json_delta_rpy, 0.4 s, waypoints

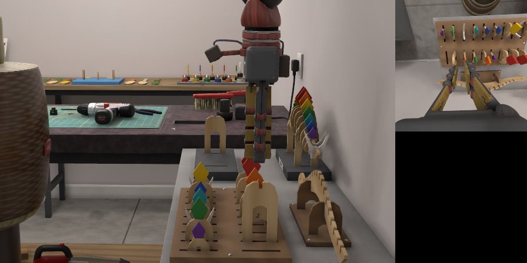R 648 -327 159, 0 2 -100, 3 100 2, 18. Camera 527 -1311 382, 2 98 -19, 100 -2 0

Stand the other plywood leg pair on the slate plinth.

{"arm": {"position": {"x": 2.2, "y": -25.7, "z": -22.4}, "rotation": {"roll": -0.5, "pitch": -0.1, "yaw": 0.0}}}
